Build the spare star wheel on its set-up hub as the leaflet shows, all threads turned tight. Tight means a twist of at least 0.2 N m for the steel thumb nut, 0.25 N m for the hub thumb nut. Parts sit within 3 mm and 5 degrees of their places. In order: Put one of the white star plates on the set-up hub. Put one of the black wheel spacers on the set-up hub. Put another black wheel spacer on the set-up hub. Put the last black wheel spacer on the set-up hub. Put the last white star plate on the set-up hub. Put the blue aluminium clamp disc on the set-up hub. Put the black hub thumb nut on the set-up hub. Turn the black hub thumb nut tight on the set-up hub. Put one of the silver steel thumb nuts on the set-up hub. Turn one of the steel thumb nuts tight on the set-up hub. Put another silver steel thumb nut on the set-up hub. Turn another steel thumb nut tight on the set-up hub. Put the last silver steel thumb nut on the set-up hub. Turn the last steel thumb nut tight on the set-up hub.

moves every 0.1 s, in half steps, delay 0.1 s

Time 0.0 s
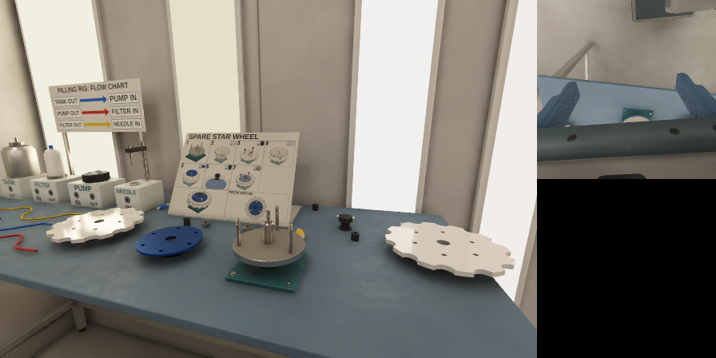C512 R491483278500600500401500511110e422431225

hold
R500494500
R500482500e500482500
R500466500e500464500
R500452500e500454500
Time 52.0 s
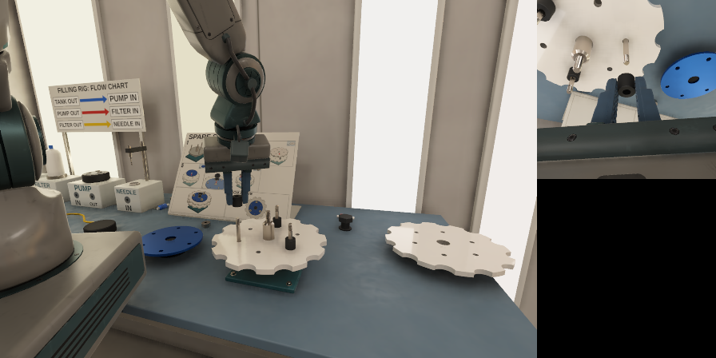C512 R483539374492594534403501476019e453421303

hold
R500500500500502500500
hold
hold
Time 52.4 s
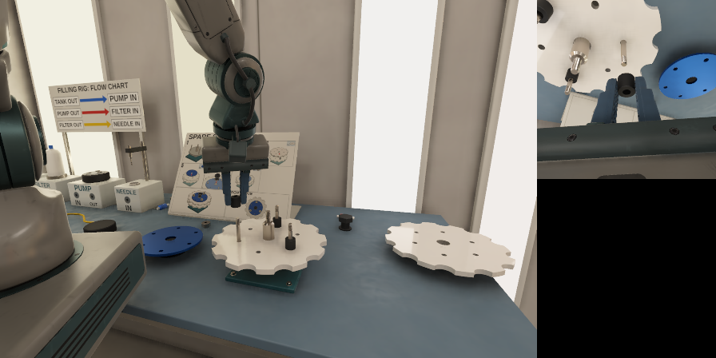C512 R483539374492594534403500476019e453421303

hold
R502504499
R503508498
R503510498
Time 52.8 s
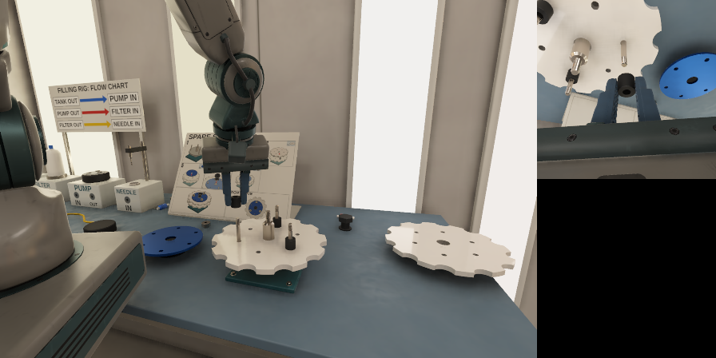C512 R483539374492594534403500476019e454422303

R500510497
R500512497
R502512496
R502512499
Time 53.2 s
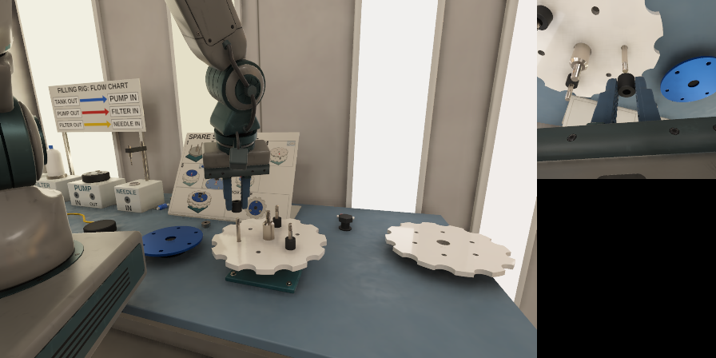C512 R484542373492594534403500476019e456423303

R501510502
R501510504
R499510506
R500510503
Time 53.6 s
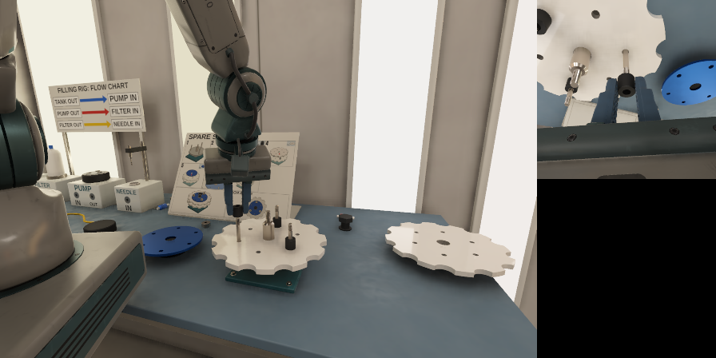C512 R484544374492594534403500476019e458423304

R498510501
R498512501
R500514500
R500512500
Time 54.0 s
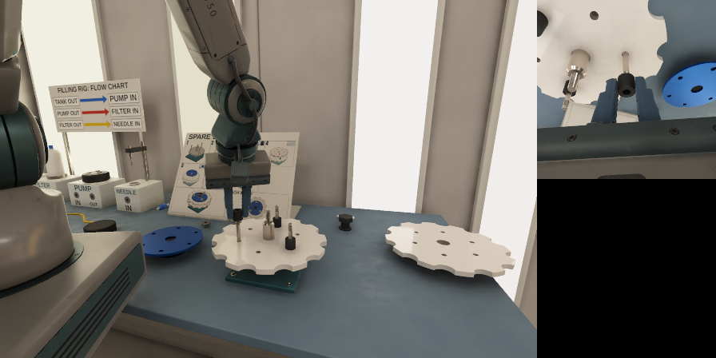C512 R484546374492594534403500476019e460424305

R500510500
R500510500
R500512500
R500512500
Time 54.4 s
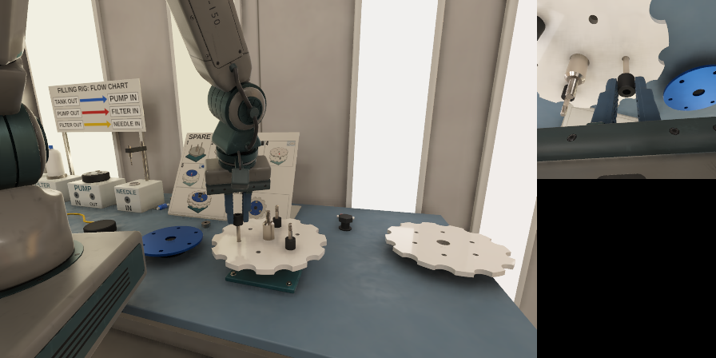C512 R484549374492594534403500476019e463425306

R500512500
R500512500
R500512500
R500512500
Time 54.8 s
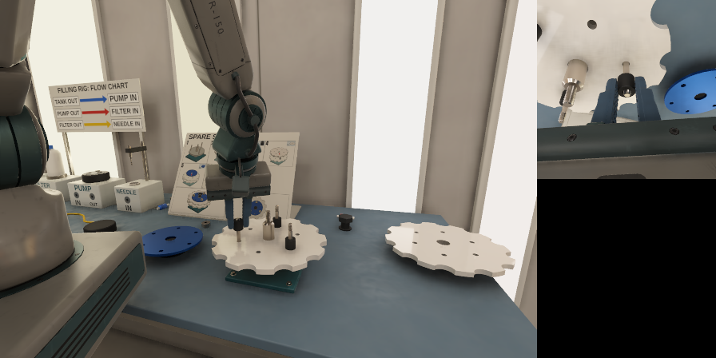C512 R484551374492594534403500476019e464426306

R500512500
R500510500
R499510498
R499512498
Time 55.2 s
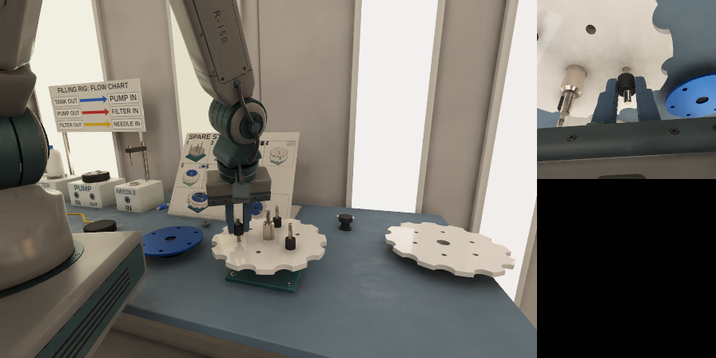C512 R484554374492594534403500476019e467428308

R500512500
R500512500
R500512500
R500512500
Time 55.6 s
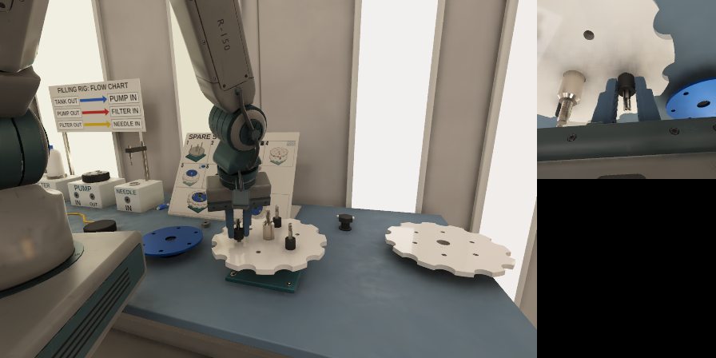C512 R484556374492594534403500476019e469429309

R500510500
R500500500
hold
hold
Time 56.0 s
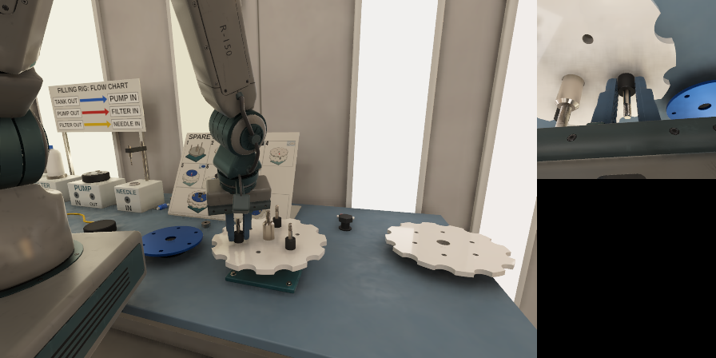C512 R484557374492594534403500476019e470429309

hold
hold
hold
R500500500500500500511
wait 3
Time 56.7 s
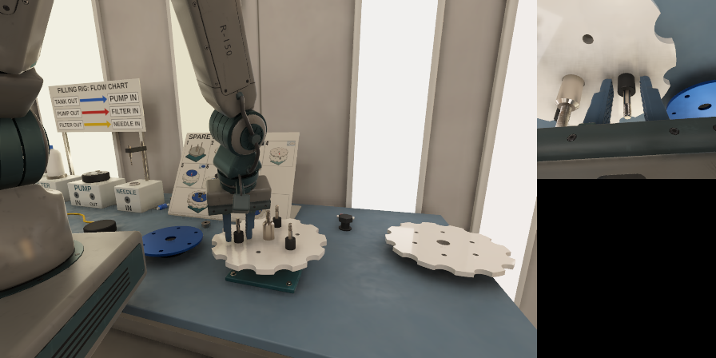C512 R484557374492594534403500476030e470429309

hold
R500474500
R500436500
R500410500
R500404500500500500540
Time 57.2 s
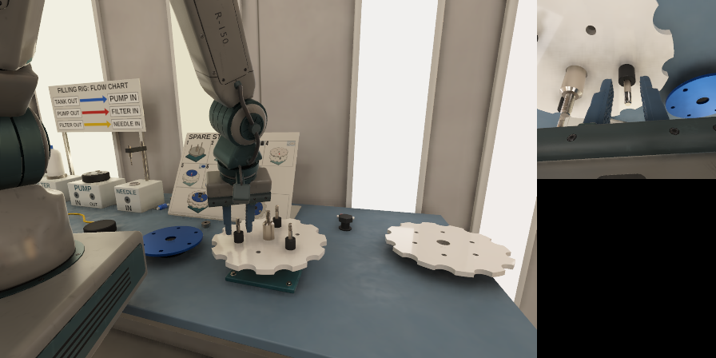C512 R484549374492594534403500476030e460424305

R503402500500500500540
R502402499503500500540
R497426500
R500464500
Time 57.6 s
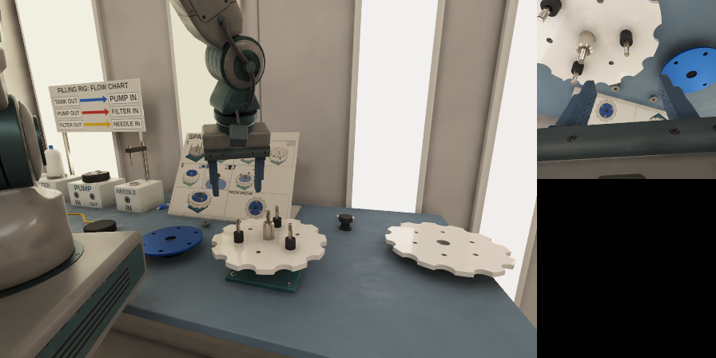C512 R484529374492594534403500477078e444418301

hold
hold
hold
hold
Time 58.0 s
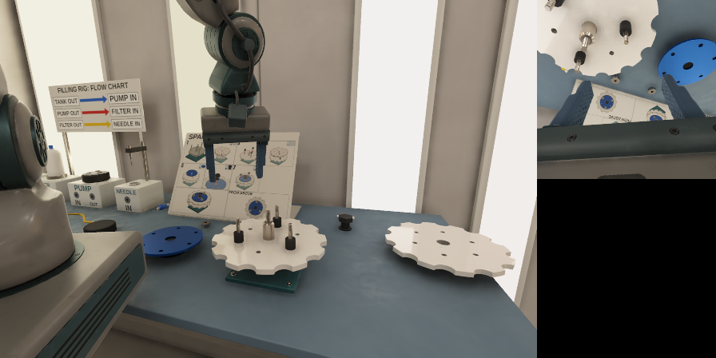C512 R484527374492593535403500476078e443418301

hold
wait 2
R498500501
R497500502500502503500
R495500504502506509500
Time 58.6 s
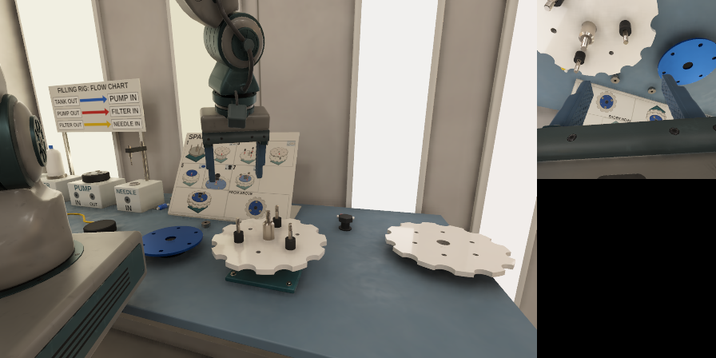C512 R484527374492593535403500477078e443418301

R495500507506510513500e515506496
R493500511510516520500e518506496
R491500515513520526500e520510497
R490498520514524530500e526514495
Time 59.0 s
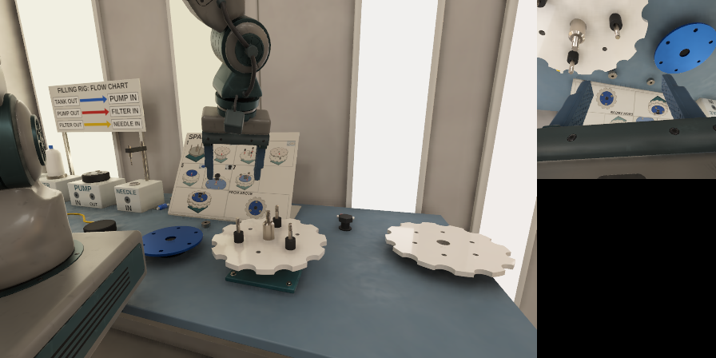C512 R482527376483589542402487487078e447419300

R493496523516526536500e532516495
R495492529517530540500e536516497
R500490533519534544500e540520496
R508488537522538547500e543522499
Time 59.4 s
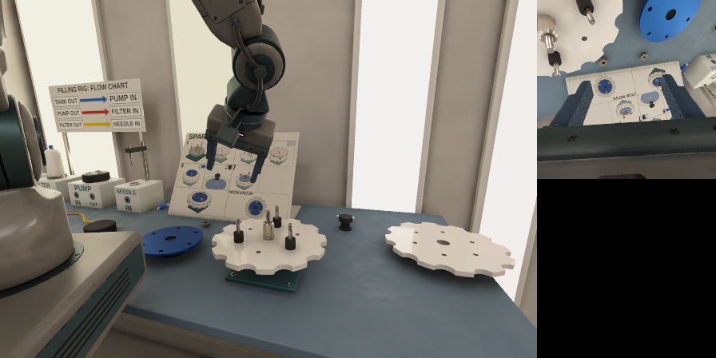C512 R481525381471579555407464502078e452422300

R520486538524540550500e547524501
R534484540525542551500e551526506
R545488538525546551500e550528509
R560492534524548550500e551530513
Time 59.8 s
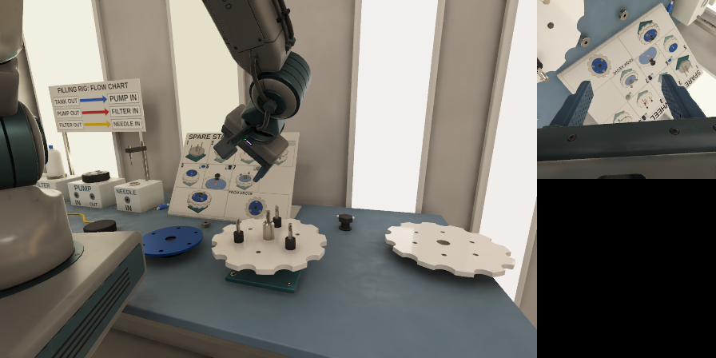C512 R486522390466555576429432518078e462426300

R576498529524550547500e552530518
R591504522523554545500e552532520
R601516512521556542500e550532524
R610524500520556538500e548532528
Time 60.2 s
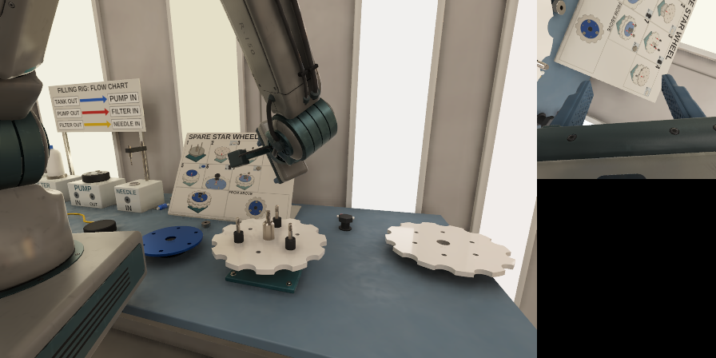C512 R503522395483531593466409524078e473433304

R614534489518558532500e546532533
R615542475513558526500e540532535
R612546465509556521500e536530536
R608548453508554517500e534528537
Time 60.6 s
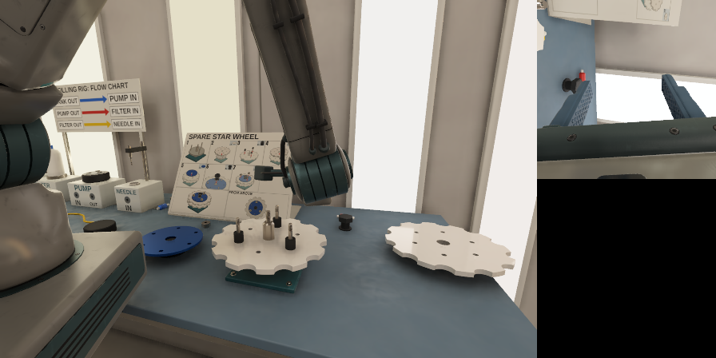C512 R527529392516520597497402521078e482440311

R600548446504552512500e530528538
R592546443501548507500e525524539
R580540440501544504500e523522535
R568534441498538501500e520520532
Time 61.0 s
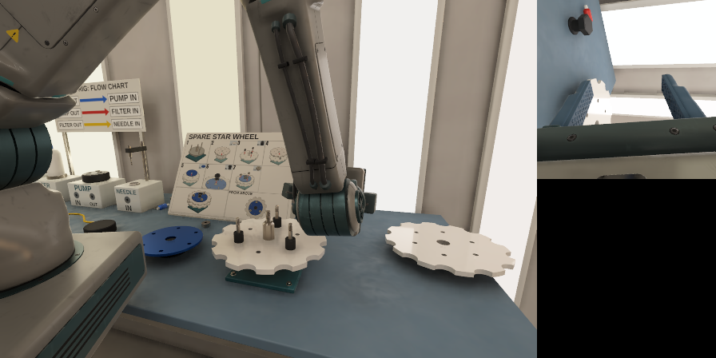C512 R550540379551519584512402515078e490447320

R558528444497534500500e515516529
R547520453497528500500e510514525
R537514460498522497500e509512521
R526510469498518497500e507508515
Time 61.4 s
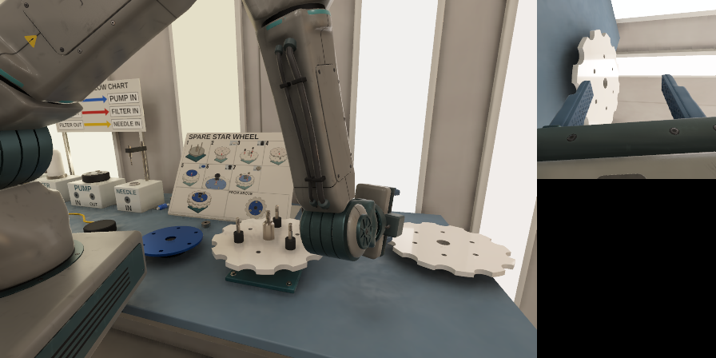C512 R560545369567520572514402514078e493450325

R515508480499512498500e503506510
R507504489e501502504
hold
hold
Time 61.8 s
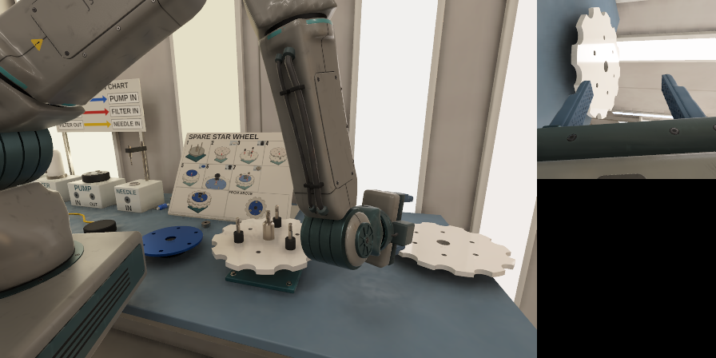C512 R563546366571520568514402514078e493451327

hold
hold
R526528495
R551556488502500499500
R553570486
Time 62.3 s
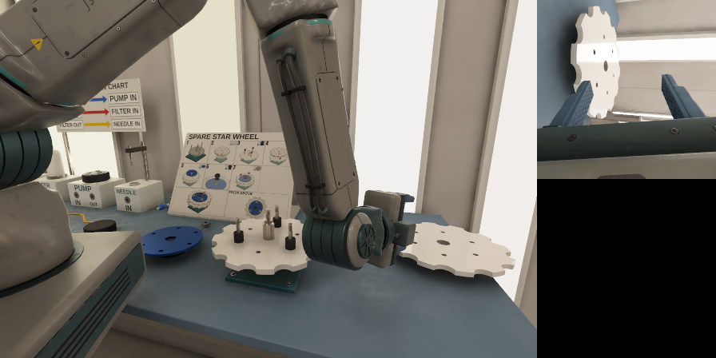C512 R566549366571520568514402513078e497458326

R537562492
R524546504
R524532517
R528516526
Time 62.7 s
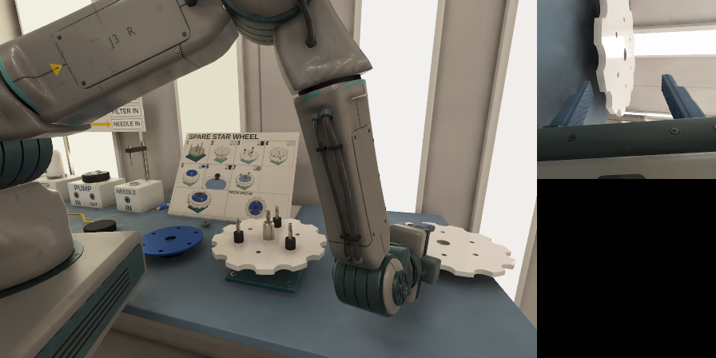C512 R574561365571519568514402513078e503469327

R530504532
R534498534
R532500531
R520500520
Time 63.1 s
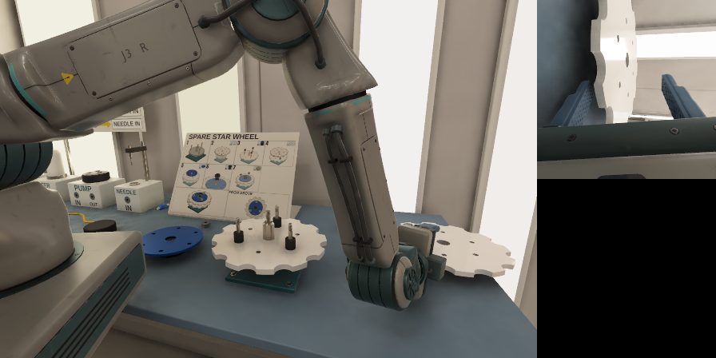C512 R580562371571519568514402513078e504471329

hold
hold
hold
hold
R498500497502500499473
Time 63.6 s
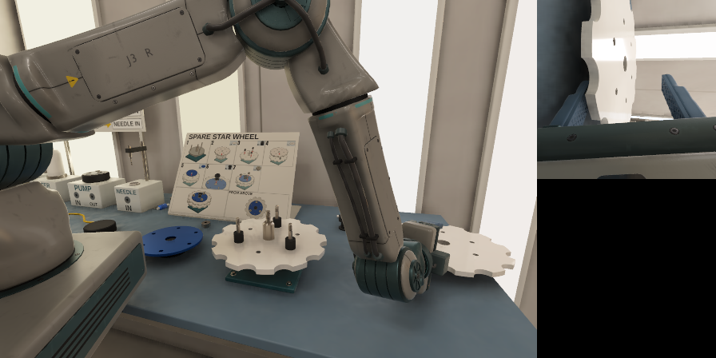C512 R583562373571519568514402513078e504472331

R496498495502500499460
R495500497500500500460
R496498498500500500481
hold
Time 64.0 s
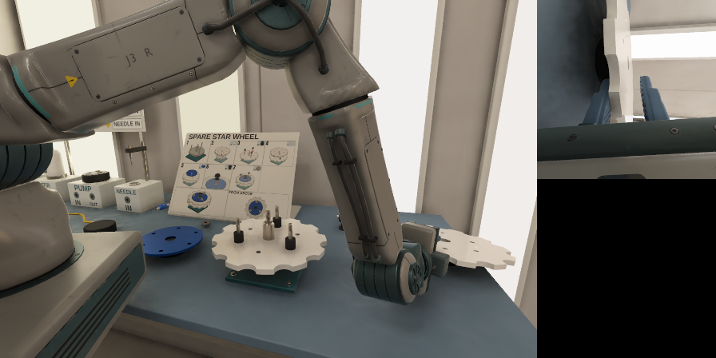C512 R582562373571518568514402512020e504472330

hold
R499498498500500500479
hold
hold
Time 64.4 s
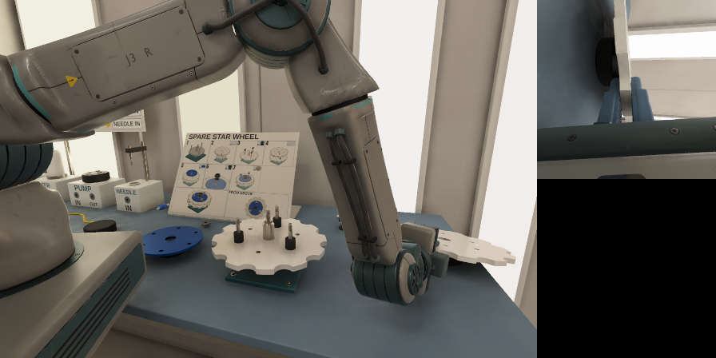C512 R582562373571518568513402512010e504472330

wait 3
R499472498508500491500
R496444498516500482500
R485422497520492477500e493484472
R467432493516484482500e491480466
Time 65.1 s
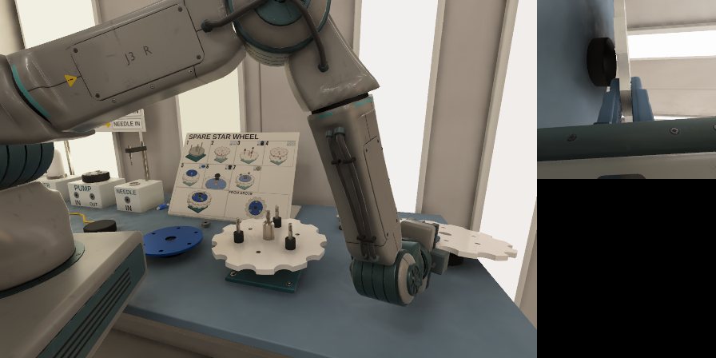C512 R581555372572508569507400505010e503470328

R449440484510474490500
R433446479506468495500
R423450477503466498500
R423452477503466498500
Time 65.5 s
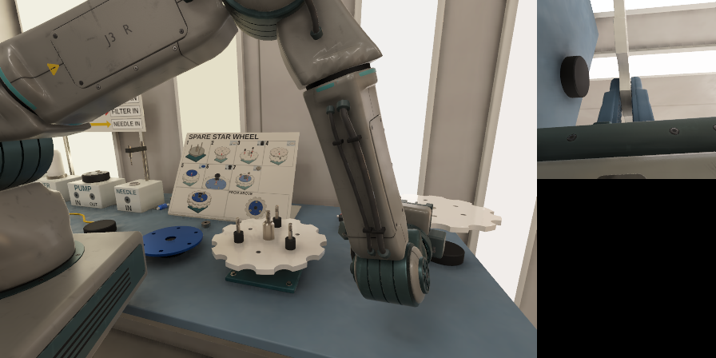C512 R569544369556502583501400502010e499462322

R423454477504464499500
R422458475504464499500
R421462473506466498500
R418466473506466498500
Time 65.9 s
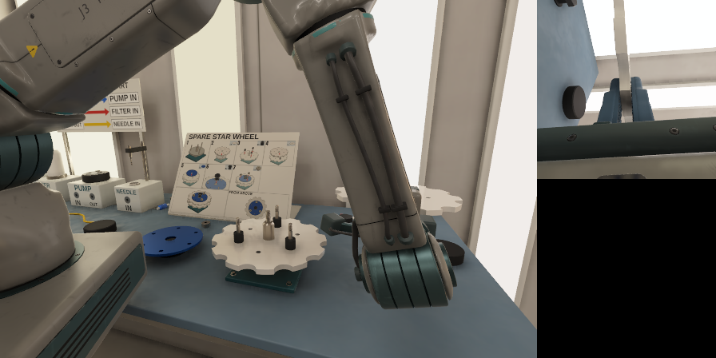C512 R553536364532502595501400502010e495456318

R419472475504464499500
R421476473504464499500
R423480474504464499500
R423484474504466499500e495496474
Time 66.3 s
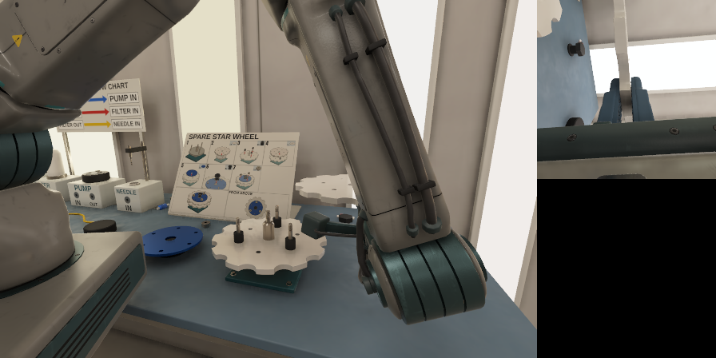C512 R538531359509502600500400502010e494453315

R422490472503466500500e493498465
R421492471506464501500e492502458
R421494471506464501500e492504458
R421496471504466502500e491502459
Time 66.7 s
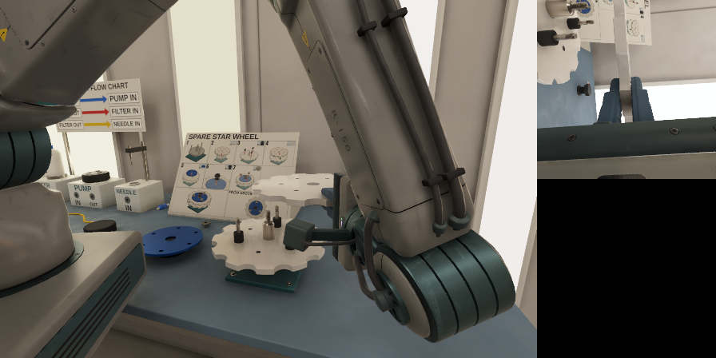C512 R522529353483502598500400502010e492452310

R420496469504466502500e490502462
R425496470504466502500e493504475
R454496480504478502500e499504488
R482498494e502504496
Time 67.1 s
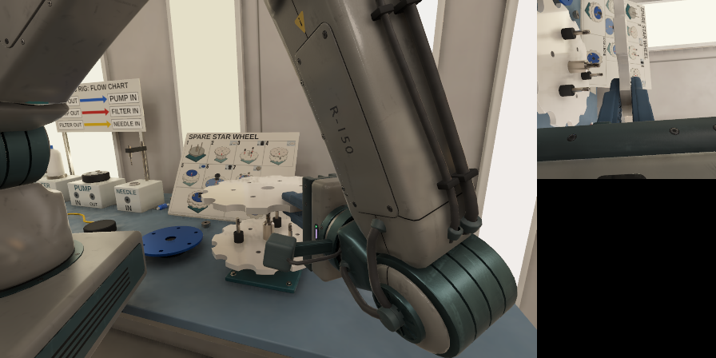C512 R504529346456502590499400502010e489451303

hold
hold
R500496500507500502500
hold
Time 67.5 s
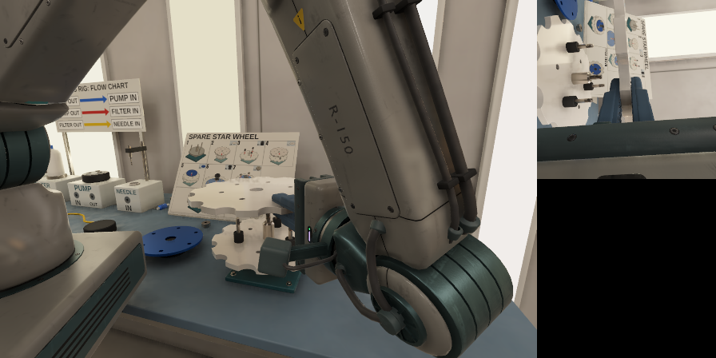C512 R504529345455502589500400502010e490451303

hold
R508518527504500502500
R516538553505500503500
R521550565505498503500
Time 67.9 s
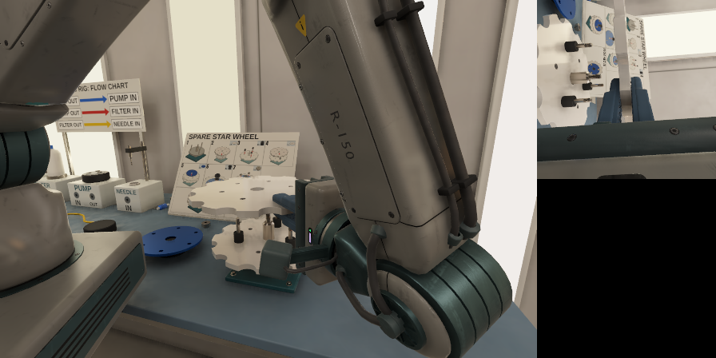C512 R504530347455501589500400501010e491453303

R517548558505498503500
R510542535
R505532516
R502516503
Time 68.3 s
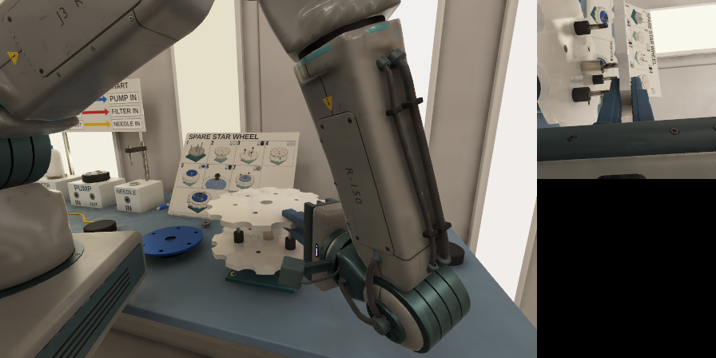C512 R508541359454499589501400499010e498462308

R498504501
hold
hold
hold
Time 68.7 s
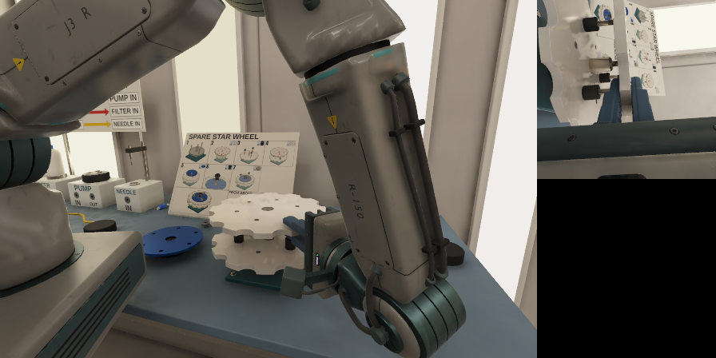C512 R508544359455499589501400499010e499465308

hold
R500500500
R500504500506498501500
R500506500
R500508500
R500508500
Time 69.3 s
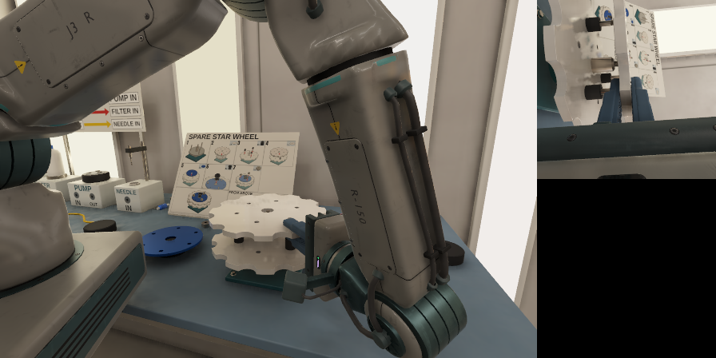C512 R508545359454498589501400498010e500467308

R500508500
R498508501
R498508501
R500508500
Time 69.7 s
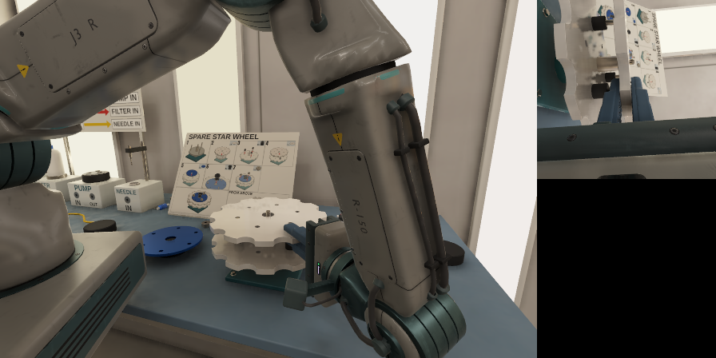C512 R508547359454498589501400498010e500469308

R500508500
R497508500
R497508500
R498508501
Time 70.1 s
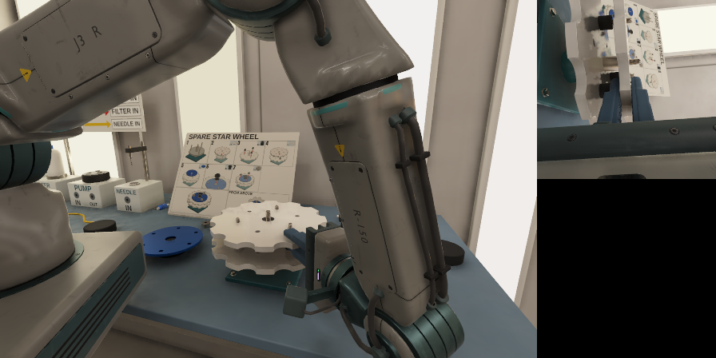C512 R508549359454498589501400498010e501470308

R500508500
R500508500
R498504501
R498500501
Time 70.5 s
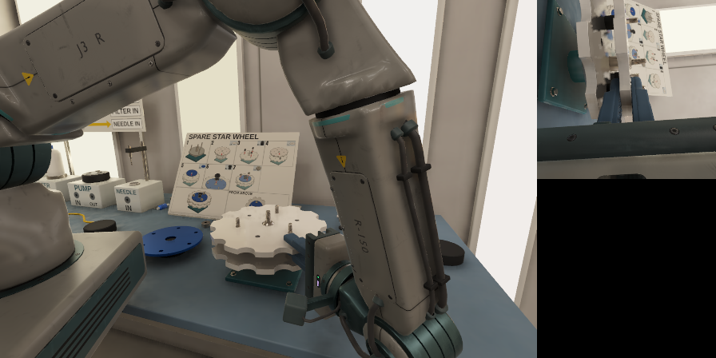C512 R509552359454498589501400498010e502472308

hold
R498500501501500502500
hold
R500498500504500502500
hold
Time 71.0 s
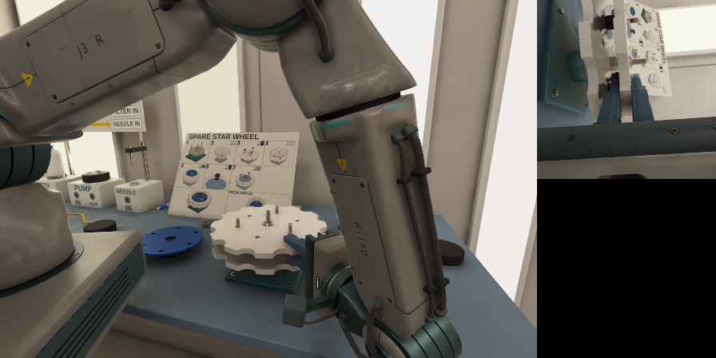C512 R508552359454498589501400498010e502473308

hold
hold
R500498500504500502500
hold
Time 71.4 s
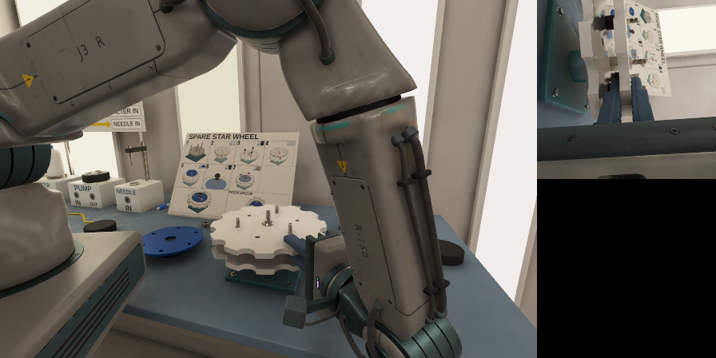C512 R509552359454497589501400497010e502473307

hold
hold
R500500500500500500510
R500500500500500500508
